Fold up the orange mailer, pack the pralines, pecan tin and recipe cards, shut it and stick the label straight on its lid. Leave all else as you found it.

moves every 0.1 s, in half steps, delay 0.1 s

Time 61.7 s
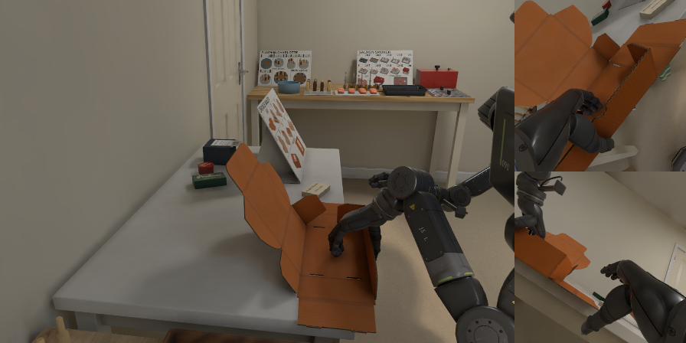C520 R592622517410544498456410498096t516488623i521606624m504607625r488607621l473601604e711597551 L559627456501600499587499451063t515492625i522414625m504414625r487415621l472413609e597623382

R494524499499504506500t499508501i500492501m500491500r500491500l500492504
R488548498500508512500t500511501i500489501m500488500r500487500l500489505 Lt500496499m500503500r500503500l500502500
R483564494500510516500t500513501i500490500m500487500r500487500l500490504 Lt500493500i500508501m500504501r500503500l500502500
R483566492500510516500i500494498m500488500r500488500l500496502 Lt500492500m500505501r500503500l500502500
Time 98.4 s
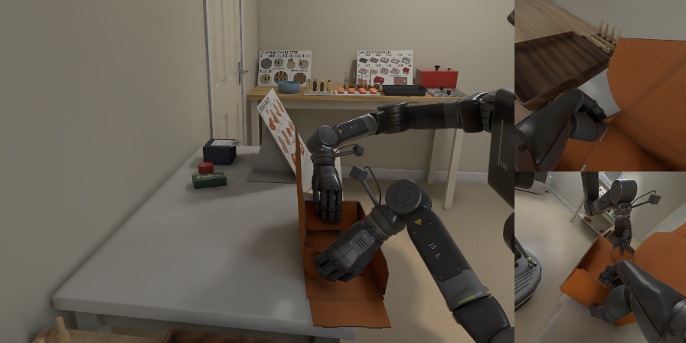C520 R551623492500598482499482402039t515521624i521574625m504576625r487572621l473574609e611572568 L535618434461572558564476573000t515459624i521447624m503446625r487448622l472449609e598617362

R502508500512500500500t501506500i500495500m500497500r500497500l500497500
R502506502510500500500t501507499i500494499m500497499r500497500
R502508502510500500500t501508499m500496500l500497500 Li498520490m502512494r501507497
R502508500508500501500t501509498i500494499m500496499r500497500l500497500
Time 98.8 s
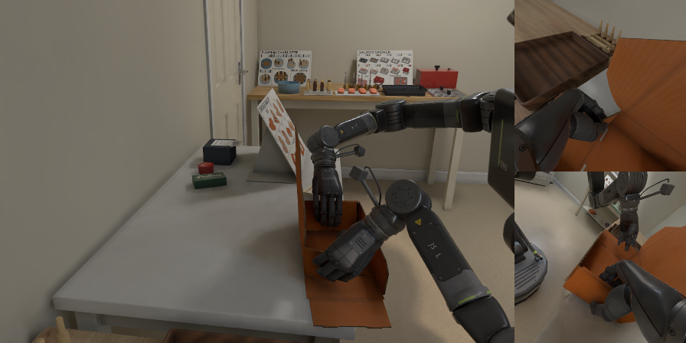C520 R551625493500600490499490400031t515525623i521570625m504572625r488569621l473571609e610570567 L535618434461572558564476573000t515459624i521447624m503446625r487448622l472449609e598617362

R502508500506500499500t501509499i500494500
R502506500504500499500t500509498i500494499m500497499r500498500l500498500
R502506502t500510498i500494499m500497500r500498500l500498500
R502506502t501511497i500493498m500497500r500498500l500498500
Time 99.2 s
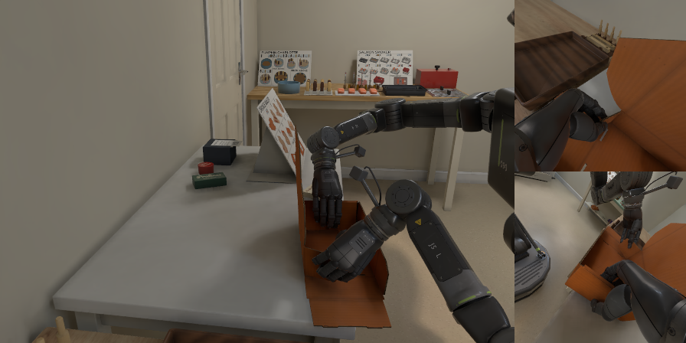C520 R551626493500600493499493400024t515529623i521568625m504568624r487567621l472568609e609570567 L535618434461572558564476573000t515460624i522447625m503446625r487448621l472449609e598617362

R503506504t501512497i500492498m500497500
R503506506496500501500t501514497i499491498m500496500r500497499l500499500
R503506506492500499500t501514496i499490498m500496499l500499500
R503506508488500500500t501515496i499488498m500495499
R501508508486500500500t501516495i500487497m500494498l500498500
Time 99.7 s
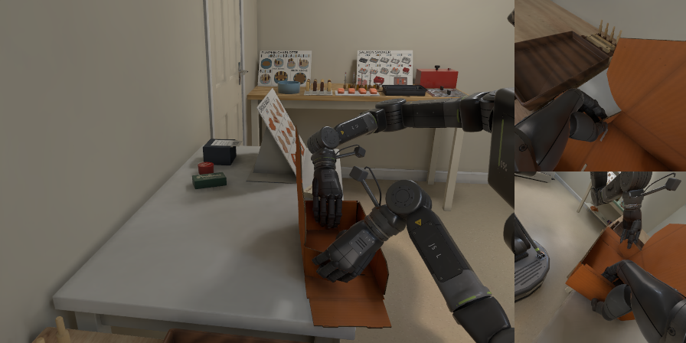C520 R551626494500599490499490401023t515530623i521568625m504568625r487567621l472567609e610571567 L535618434461572558564476573000t515460624i522447625m503446625r487448622l472449609e598617362

R501508508484500500500t502517495i500486496r501496499 L504508501
R501506506484500498500t502518495i500485496m500493498
R503506506482500499500
R503504504480500499500t502519494i499484495m500492497r500495499
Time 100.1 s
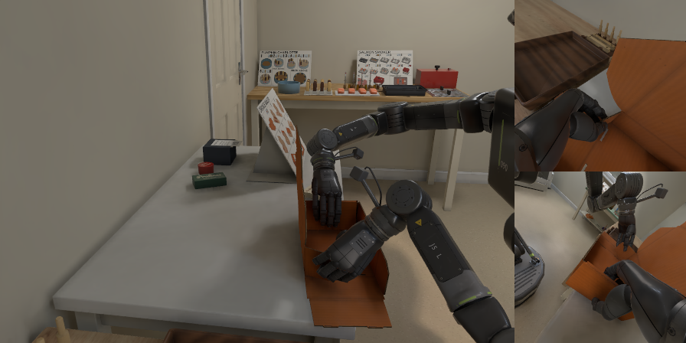C520 R551626494500598480499480402022t515531623i521568625m504568625r488567622l472565609e613574568 L535618433461572558564476573000t515460624i522447625m503446625r487448622l472449609e598617362

R503504504478500499500
R503504504480502499500t502520493i499482494m500491496r500494498l501498500
R502504502486502500500
Rt503521493i500481494m501490496r501493498
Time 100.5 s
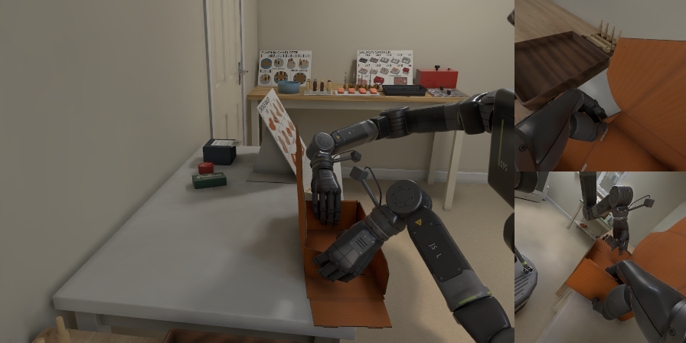C520 R551626495500595468499468405020t515532622i521568625m504568625r487567622l472567609e615577569 L535618434461572558564476573000t515460624i522447625m503446625r487448622l472449609e598617362

R502502500t503522492
Rt503523492i500480493l500496499
hold
Rt503524491m500491496r500493498 Lt505461477m502513494r501508496
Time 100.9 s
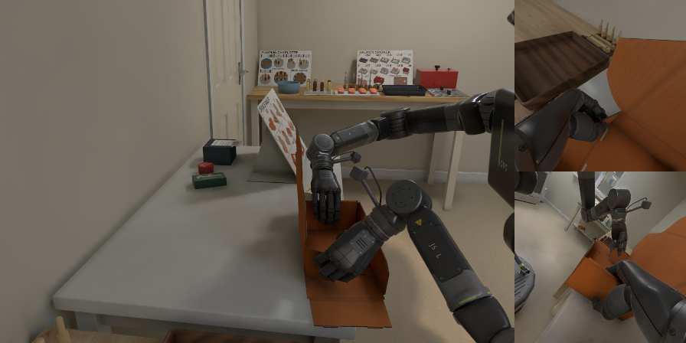C520 R551626495500595468499468405017t515533622i522565625m505566624r488565622l472565609e615577569 L535618434461572558564476573000t515460624i522447625m503446625r487448622l472449609e598617362

hold
Rt503525490i498483494m500492497l500497500
hold
Rt503526489i499483493r500494498
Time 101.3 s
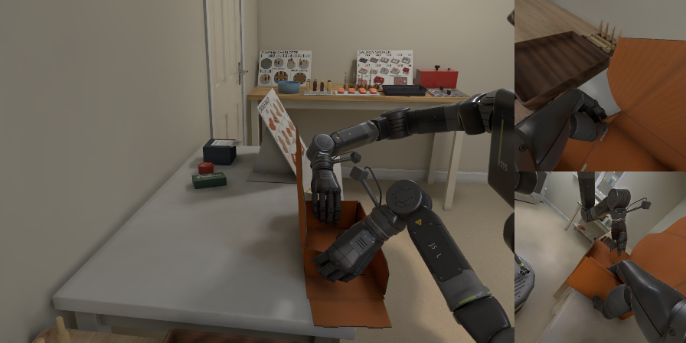C520 R552626495499595467499467405013t515535622i521563624m504563623r488563621l472564609e615578569 L535618434461572558564476573000t516460624i523447625m503446625r487448621l472449609e598617362

R501500494506500499500t504527488i500483493m500493497l501499500
R501500492516500500500
R500500490522500501500t504528487i499483493m500493496
R500498490524502500500
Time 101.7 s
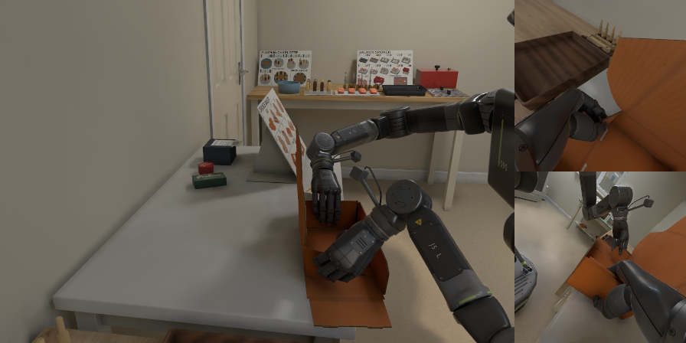C520 R552626495500597474500474403011t515535622i521562624m504562623r487561621l473563609e614575569 L535618434461572558564476573000t516460624i523447625m503446625r487448621l472449609e598617362

R500498490526502500500t505533484i499479492m500490496r501495499l500498500
R501498492528500500500
R501500494520500499500
Rt504533483m501492498l500498500
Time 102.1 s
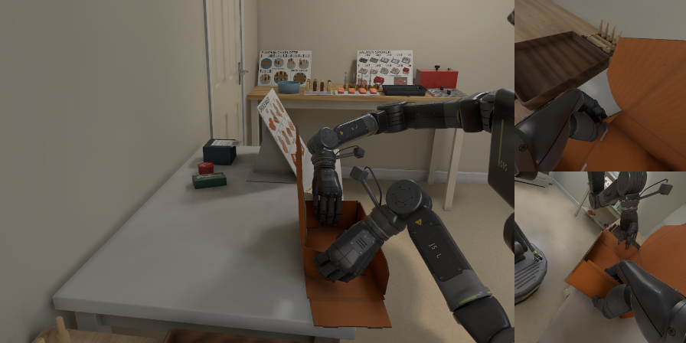C520 R552626495500600491499491400003t516539622i522557623m504557621r488558620l473562609e610570567 L535618433461572558564476573000t516459624i523447625m503446625r487448621l472449609e598617362

Rt503531484i498481492r500498500
hold
Rm500492497l500498500
R501500496496498501500t500531484r500497499 L506506501
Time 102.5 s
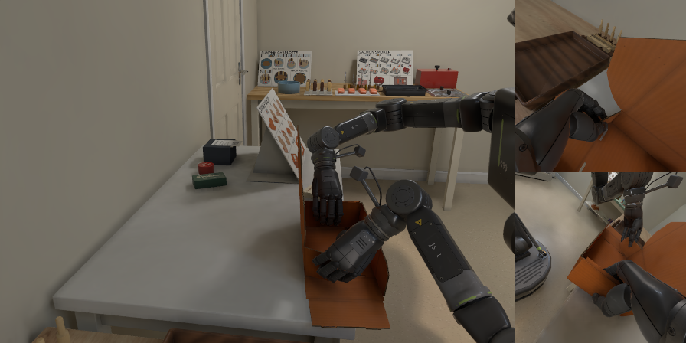C520 R551626495500600493499493400003t519539622i528557624m505557622r488557620l473560609e610570567 L535618433461572558564476573000t516460624i523447625m503446625r487448621l472449609e598617362

R503504495490496500500 L512504498501500496500
R506504497486496500500t499532483l500498500 L514502500
R509504503490502500500 L503502508503504495500
R507504507494508501500 L489502518503510495500i497520490m502514493r502508496
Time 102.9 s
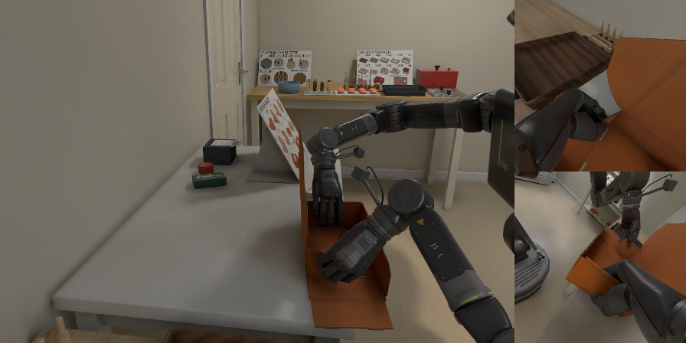C520 R552626494500599487500487401003t519538622i528556624m504556623r488556620l473558609e611572568 L536618433461572557563476574000t516459624i523447625m503446625r487448621l472449609e598617362

R508504511498512500500i492481490r500497499l499500500 L481502523503514495500
R506504513500512500500 L478502528504516497500
R504504512500512500500 L480502527504516497500m497512494r501507496
R503502510498510500500t501531484i503483493r501495498l502500500 L483502525504514497500
